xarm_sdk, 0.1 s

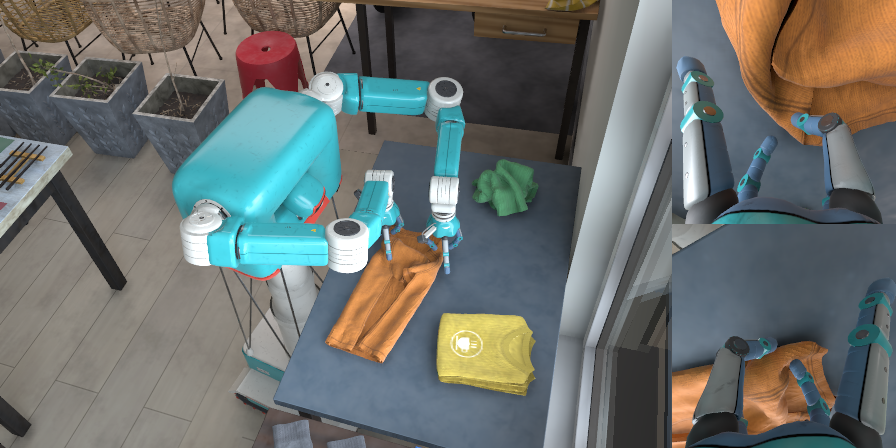R 269 144 28, -2 9 -100, 86 51 3, 24, tips 0 -19 123, 95 0 109, 0 18 122, -91 0 113. L 431 158 28, -1 -1 -100, -87 -49 1, 26, tips 0 20 123, 93 0 111, 0 -20 123, -95 0 110. Base. Camera 841 -870 1369, -40 54 -74, 87 48 -12
right.set_servo_cartesian([268.7, 144.1, 28.4, 178.1, -5.2, 121.0])
right.set_gripper_position(165)
right.move_thumb(0.0, -19.5, 122.6)
right.move_index(95.3, 0.0, 109.4)
right.move_middle(0.0, 18.4, 122.4)
right.move_ring(-91.5, 0.0, 112.7)
left.set_servo_cartesian([431.5, 157.7, 28.2, 179.3, -0.6, -60.5])
left.set_gripper_position(176)
left.move_thumb(0.0, 19.8, 123.3)
left.move_index(93.3, 0.0, 111.1)
left.move_middle(0.0, -19.7, 123.0)
left.move_ring(-95.2, 0.0, 109.6)
base.move(0.0, 0.0, 0.0)

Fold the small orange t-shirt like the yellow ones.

right.set_servo_cartesian([266.6, 142.7, 20.2, 178.3, -4.8, 120.6])
right.set_gripper_position(181)
right.move_thumb(0.0, -20.3, 122.9)
right.move_index(96.9, 0.0, 108.6)
right.move_middle(0.0, 20.1, 123.0)
right.move_ring(-93.8, 0.0, 110.4)
left.set_servo_cartesian([432.5, 157.9, 19.6, 179.7, -0.6, -60.5])
left.set_gripper_position(180)
left.move_thumb(0.0, 19.3, 122.8)
left.move_index(95.9, 0.0, 107.8)
left.move_middle(0.0, -20.3, 123.2)
left.move_ring(-97.0, 0.0, 108.7)
base.move(-0.3, 0.0, 0.0)
